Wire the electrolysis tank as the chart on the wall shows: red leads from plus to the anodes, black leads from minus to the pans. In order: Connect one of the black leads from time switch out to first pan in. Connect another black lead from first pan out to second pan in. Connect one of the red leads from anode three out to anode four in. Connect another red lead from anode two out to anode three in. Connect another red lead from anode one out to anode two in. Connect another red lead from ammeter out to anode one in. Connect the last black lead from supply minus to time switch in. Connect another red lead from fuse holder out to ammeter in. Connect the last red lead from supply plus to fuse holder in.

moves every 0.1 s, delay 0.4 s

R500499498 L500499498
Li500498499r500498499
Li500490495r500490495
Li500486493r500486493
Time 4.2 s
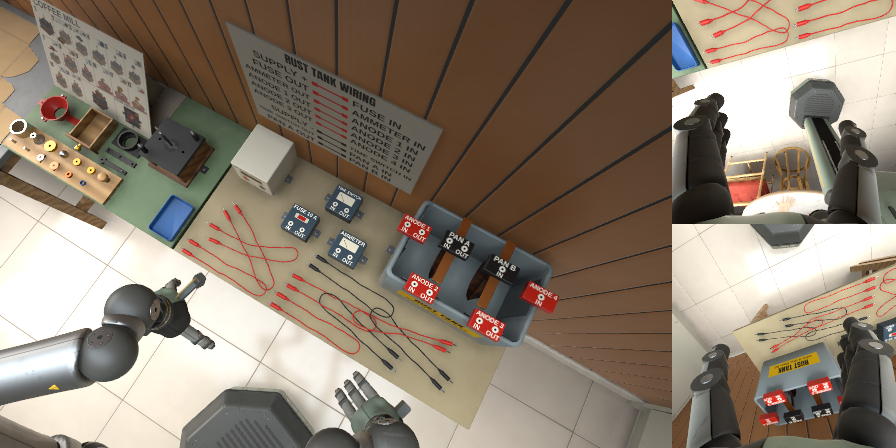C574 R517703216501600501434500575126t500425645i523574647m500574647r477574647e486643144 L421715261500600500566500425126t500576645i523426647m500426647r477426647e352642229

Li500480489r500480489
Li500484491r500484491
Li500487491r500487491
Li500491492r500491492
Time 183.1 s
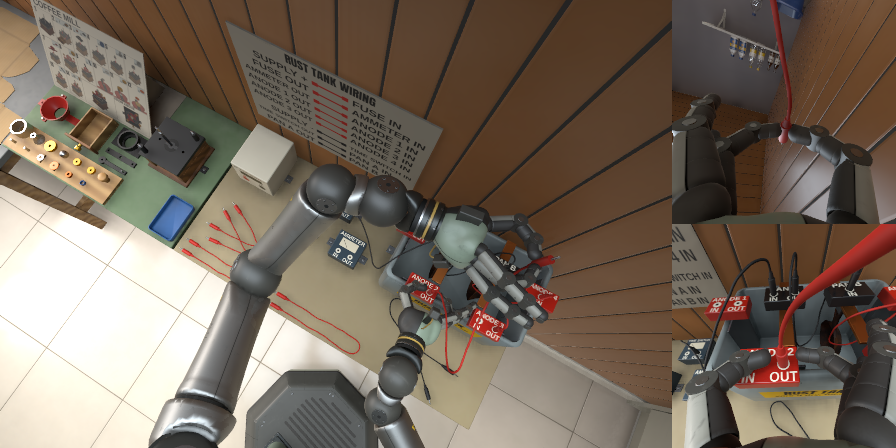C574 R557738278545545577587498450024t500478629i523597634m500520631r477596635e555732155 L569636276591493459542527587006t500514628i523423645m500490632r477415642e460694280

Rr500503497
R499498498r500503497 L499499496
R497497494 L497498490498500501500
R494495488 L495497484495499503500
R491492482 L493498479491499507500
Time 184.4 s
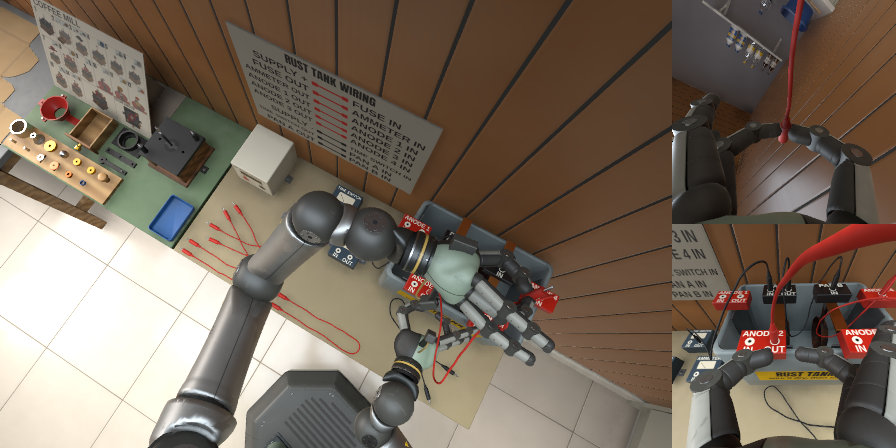C574 R555732263545544577588490454022t500479629i523601631m500519631r477600631e563731149 L564636262593500462531557576006t500514628i523422645m500490632r477415642e460698278

R521517476491493485500 L500516484485497510500
R521518476491493485500 L501519486485496510500
R520517477491493485500 L501519488485496510500e494505498
R520518478491493485500 L501519490484496509500e489502501
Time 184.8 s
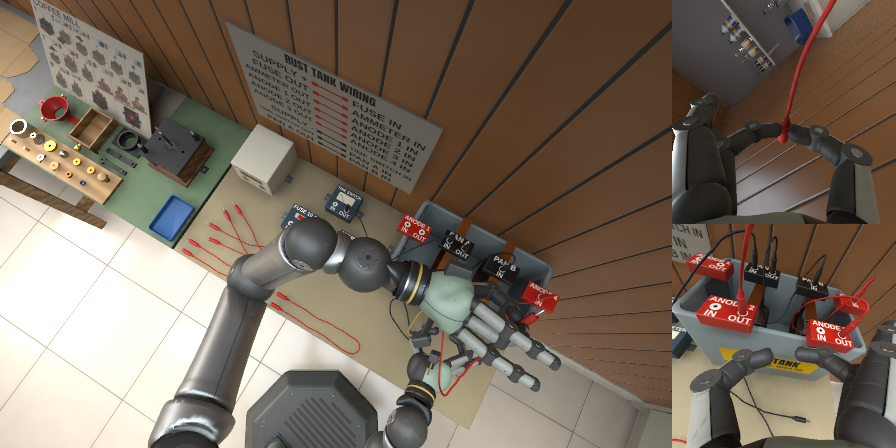C574 R563738252548543576587464466022t500479629i523601631m500519631r477600631e568733135 L563641254594506466518576562006t500514628i523422645m500490632r477415642e457699278

R519517480491494486500 L501520492485495509500e492505499
R515514483493495488500 L502521494485495509500e498507496
R512511486495496491500 L504520496485495509500t500489492i500501500m500517489
R510510489495497492500 L504521497485494509500t500493495m500511494
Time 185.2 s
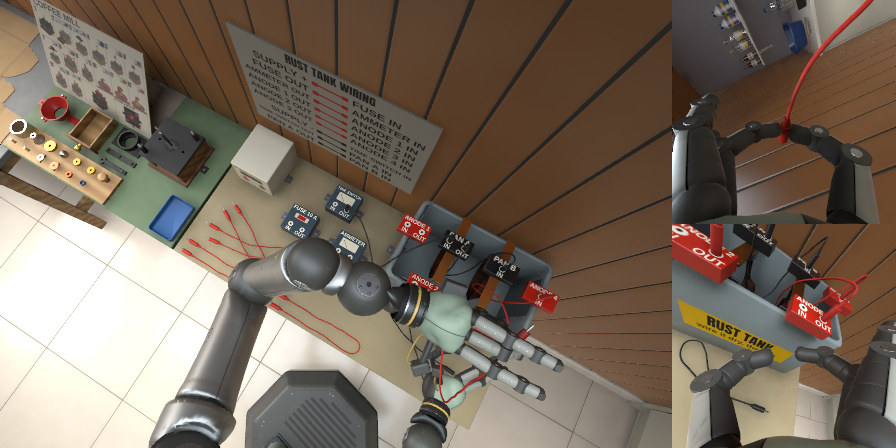C574 R573746242550543575578441482022t500479629i523601631m500519631r477600631e577729122 L564650249594512469502590543006t500514628i523422645m500490632r477415642e455701277

R511510488494496492500e510491490 L504521497485494509500t500494496m500509495
R514513485493495490500e513487486 L504521498485494508500
R518516482492494487500e513486484 L505520499486494508500
R520519479491494485500 L504517499488494507500
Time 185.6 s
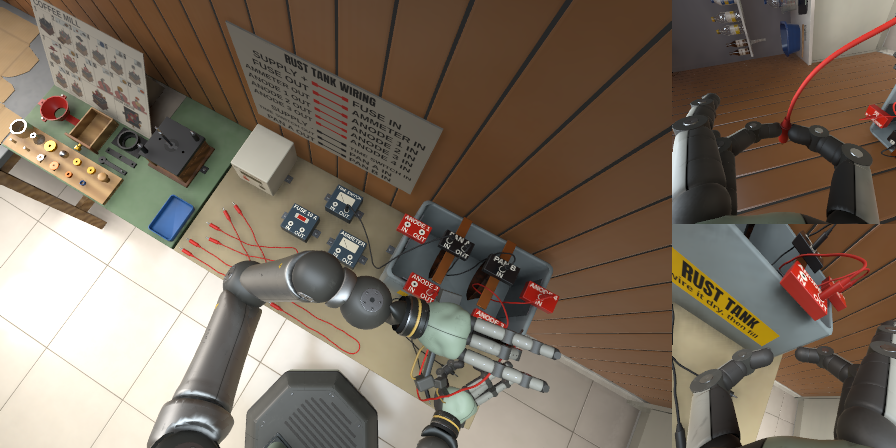C574 R580752235552542575568427494022t500479629i523601631m500519631r477600631e582725115 L565659247594518473487597520006t500514628i523423645m500490632r477415642e454705275

R521519479490494485500 L503513500490495505500
R520519479490494485500 L502510500492496504500
R519518481490494486500 L502510500492496504500
R515516484491495488500 L503514501490495505500
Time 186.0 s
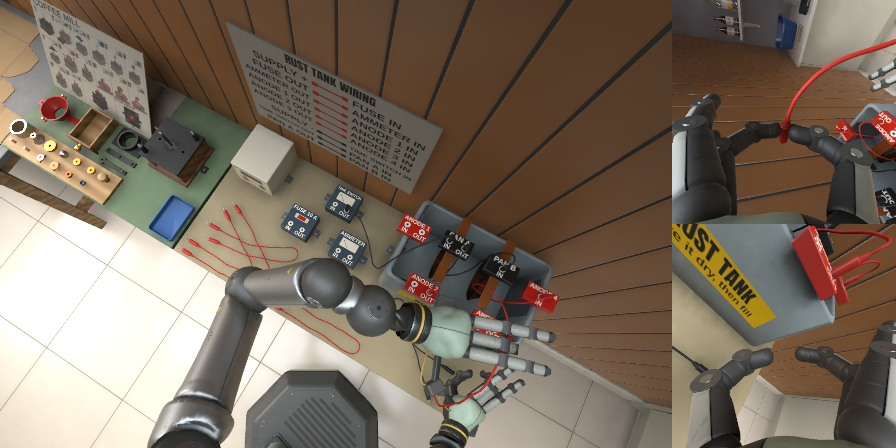C574 R587759229553541574554416507022t500479629i523601631m500519631r477600631e587720108 L568669247594524476475597496006t500514628i523423645m500490632r477415642e454708273

R511510489494496492500 L504518502487494507500
R506505494497498496500 L505520503485493507500
L506520504485491507500
L505520503485491507500
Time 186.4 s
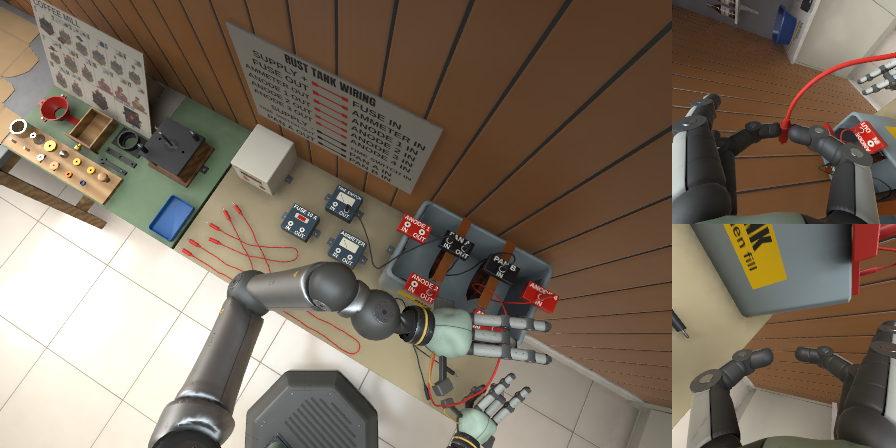C574 R596767220555540573534409525022t500479629i523601631m500519631r477600631e589716102 L569674247594527479469593481006t500514628i523423645m500490632r477415642e455710271

L505520503485491507500
L505520504485491507500
L505518504486492506500
L505515504489493505500
